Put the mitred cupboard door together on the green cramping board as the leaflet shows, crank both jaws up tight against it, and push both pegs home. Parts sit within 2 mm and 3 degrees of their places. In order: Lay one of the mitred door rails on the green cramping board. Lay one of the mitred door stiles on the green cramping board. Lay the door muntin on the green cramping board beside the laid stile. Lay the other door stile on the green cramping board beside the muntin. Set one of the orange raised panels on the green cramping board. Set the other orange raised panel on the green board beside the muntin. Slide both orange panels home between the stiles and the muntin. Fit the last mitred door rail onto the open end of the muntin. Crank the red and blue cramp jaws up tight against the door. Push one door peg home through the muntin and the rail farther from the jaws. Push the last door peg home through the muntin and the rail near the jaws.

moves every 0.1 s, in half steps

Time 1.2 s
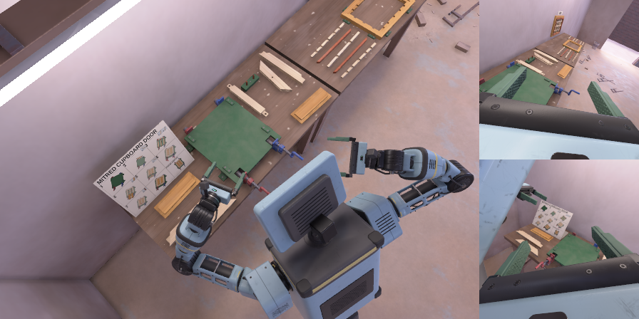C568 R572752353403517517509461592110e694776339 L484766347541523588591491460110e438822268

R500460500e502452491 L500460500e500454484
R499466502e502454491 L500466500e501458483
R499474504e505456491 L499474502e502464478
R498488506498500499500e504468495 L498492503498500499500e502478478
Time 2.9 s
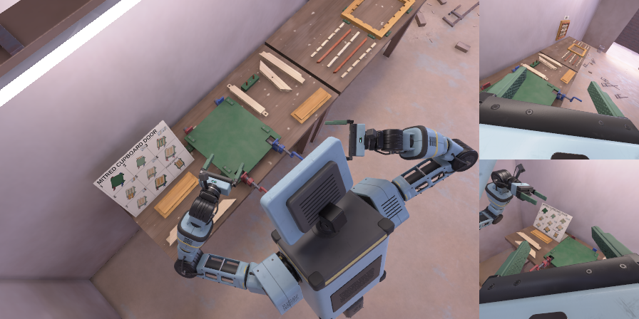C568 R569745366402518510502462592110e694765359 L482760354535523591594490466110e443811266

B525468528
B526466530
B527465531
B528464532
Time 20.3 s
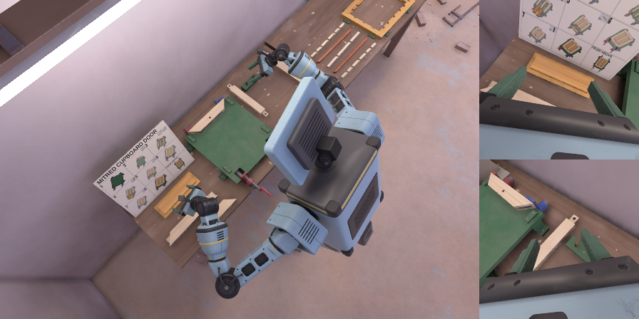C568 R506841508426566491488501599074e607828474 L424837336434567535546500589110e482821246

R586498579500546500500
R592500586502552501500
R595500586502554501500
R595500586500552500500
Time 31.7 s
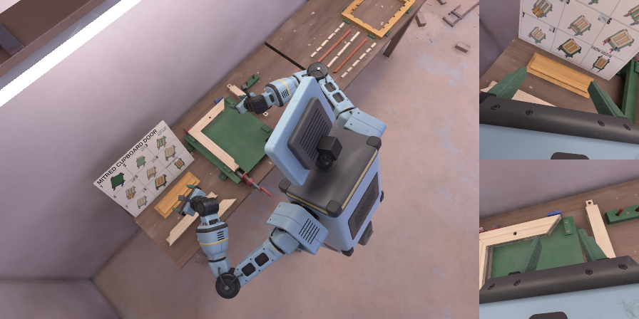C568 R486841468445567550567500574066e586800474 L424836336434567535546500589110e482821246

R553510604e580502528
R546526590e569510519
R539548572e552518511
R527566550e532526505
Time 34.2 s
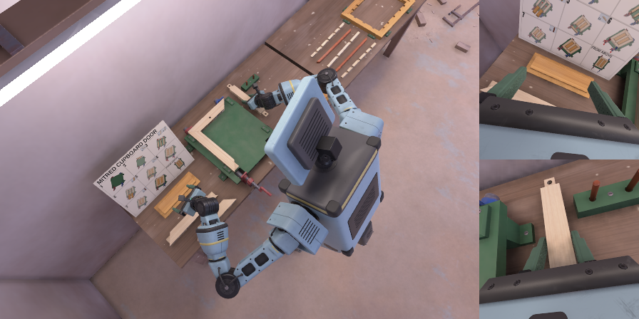C568 R498877492446568550568501573040e601815477 L424837336434567535546500589110e481821246

hold
hold
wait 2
R500476500
R500448500
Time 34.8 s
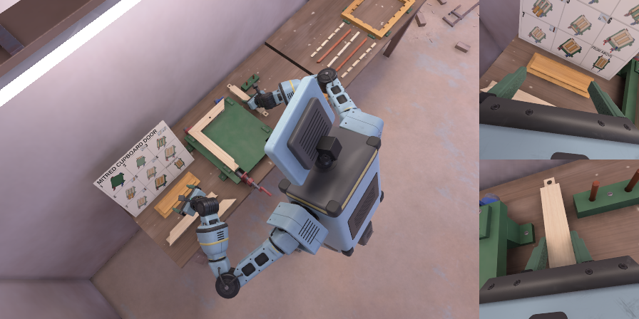C568 R498875492446568550568501573040e601815477 L424837336434567535546500589110e481821246

R499414502
R500394500e514448511
R500384500e508444509
R500390500e508450506
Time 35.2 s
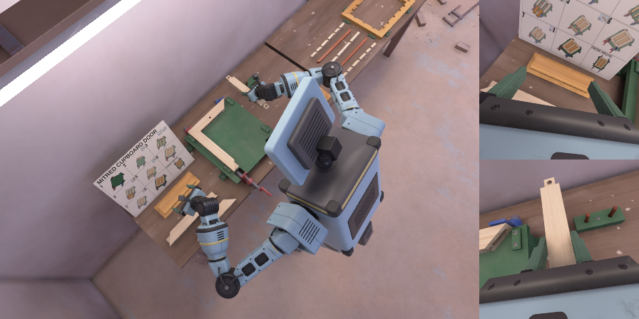C568 R498854492446568550568501573040e603805479 L424836336434567535546500589110e481821246

R500416500e505462504
R502444501
R502472501
R499490502
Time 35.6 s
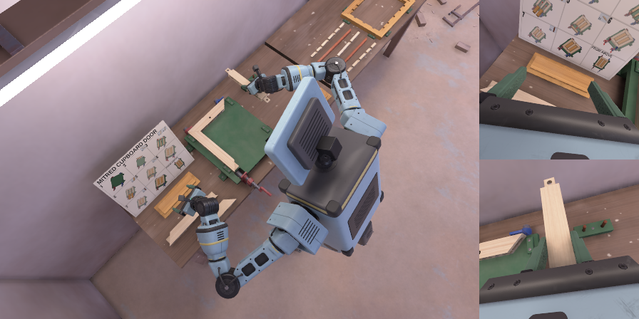C568 R498840492446568550568501573040e604799480 L424837336434567535546500589110e481821246

hold
hold
hold
B500501500
B500504499
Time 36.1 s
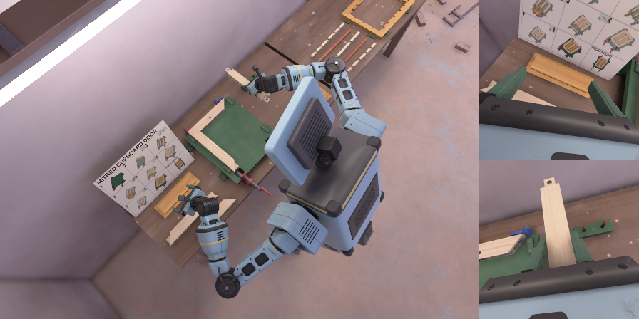C568 R498840492446568550568501573040e604799479 L424836336434567535546500589110e481821246

B500507497
B500510496
B500513495
B500516494
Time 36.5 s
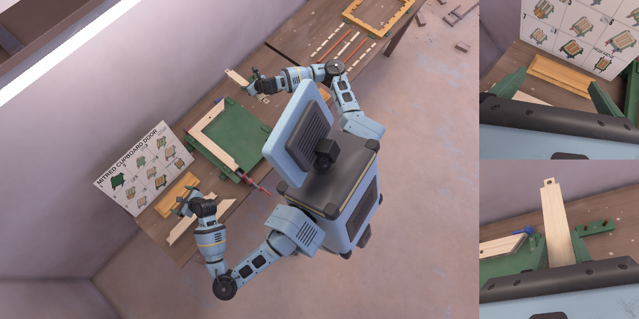C568 R497840490446568550569501572040e603799476 L421836335434567535547500588110e478821244

B500518494
B500521493
B500523492
B500525490
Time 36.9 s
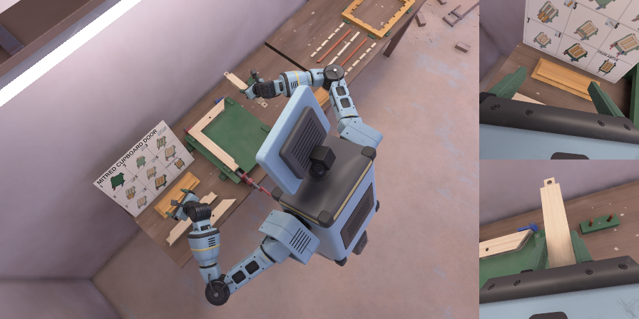C568 R496840485447568551570501571040e601799468 L416837331435567537549500587110e471821239

B500528490
B500530489
B500532488
B500533488
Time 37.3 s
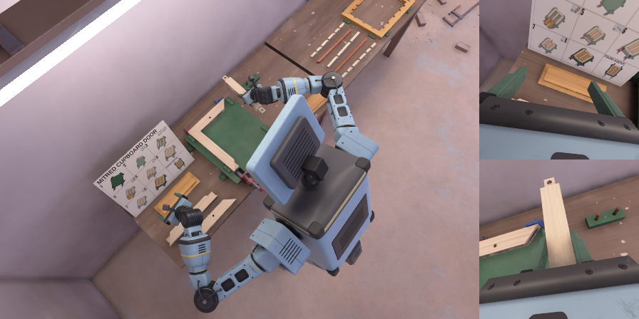C568 R493840479449568553573501569040e598799458 L409837327436567539552500586110e460821233

B500535488
B500536487
B500537486
B501538486
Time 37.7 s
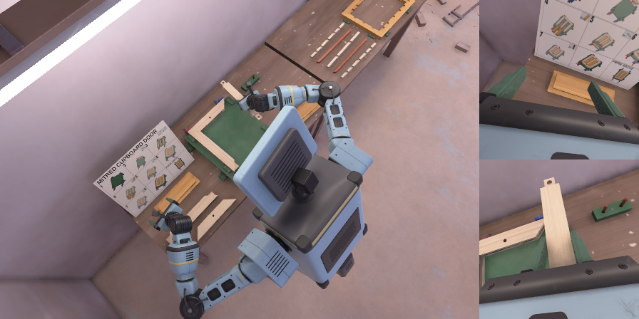C568 R489840469451568555575501566040e593799445 L399837321438567541555500583110e447821226

B501539486
B500539486
B500539486
B500540485
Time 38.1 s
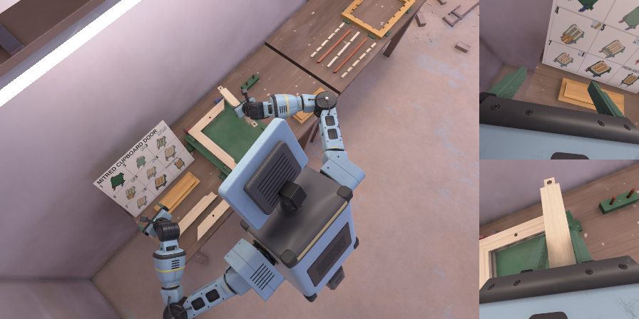C568 R485840461453568557578501563040e588799431 L389837317440567544559500581110e431821218

B500539486
B500539486
B500538486
B500536486
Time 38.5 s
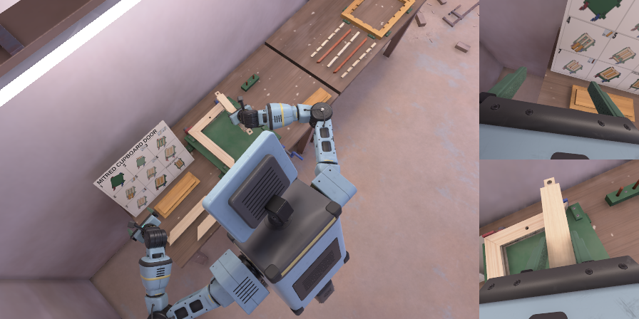C568 R480840450456568559581501559040e582799417 L377837311442567547563500578110e416821211

B501535487
B501535488
B500534488
B500532488
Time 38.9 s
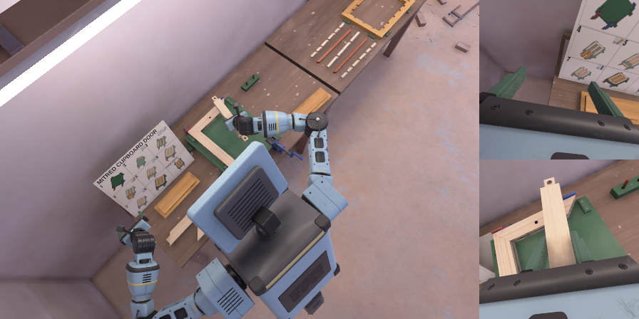C568 R475840442459568561583501556040e576799405 L367837307444567549566500576110e402821206

B500529489
B500527490
B500525491
B500523492
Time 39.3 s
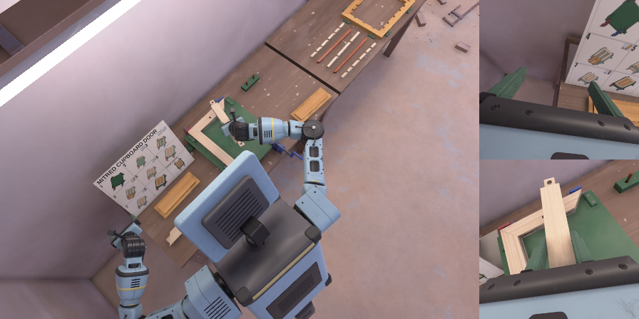C568 R472840436461568562585501553040e571799396 L359837304445567551568500573110e391821202

B500520493
B500518493
B500515494
B500513495
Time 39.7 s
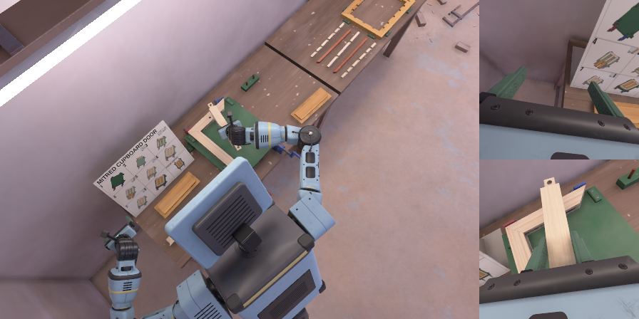C568 R469840432462568563586501551040e567799390 L354837303446567552569500572110e384821200

B500510497
B500507498
hold
hold
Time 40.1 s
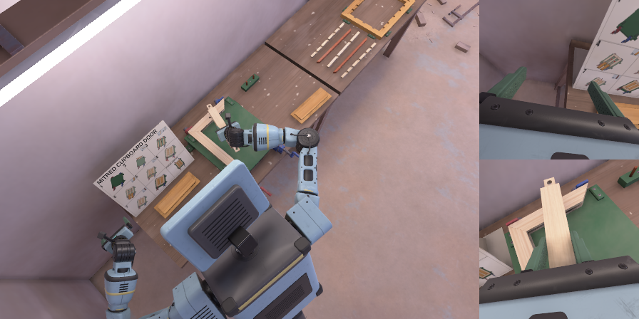C568 R468840430462568563586501550040e566799387 L351837302447567552570500571110e381821199

hold
R513500493500490500500
R528500484500480500500
R543502475500470500500
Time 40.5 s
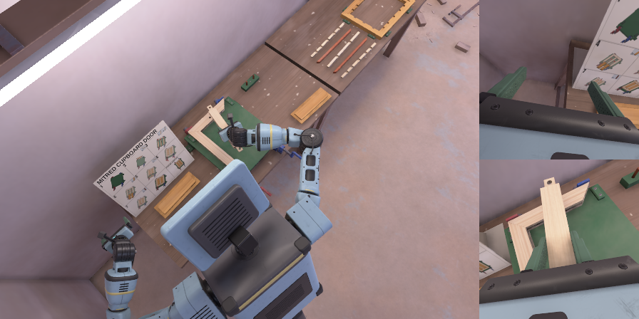C568 R471840429458568560582501557040e571799387 L351837302447567552570500572110e381821199

R552510470500462500500
R547526473500468500500
R535540479500480500500
R519544489500490500500
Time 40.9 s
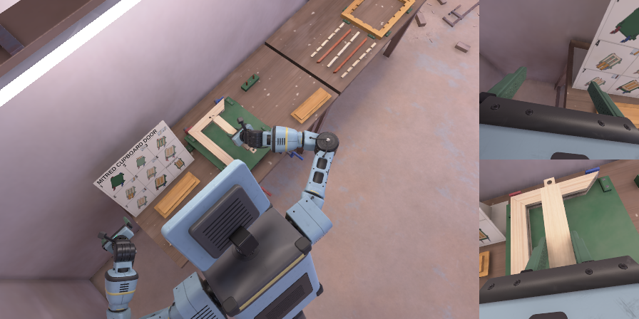C568 R480845423445567550568500574040e586800382 L352836302447567552570500571110e381821199

R508540496
R501524498
R500508500
R500500500
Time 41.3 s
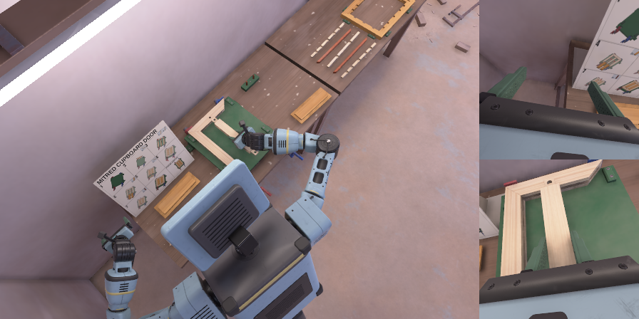C568 R481851423445567549567500574040e587803382 L351837302447567552570500572110e381821199

hold
R500502500
R499514504
R499526507e493502502
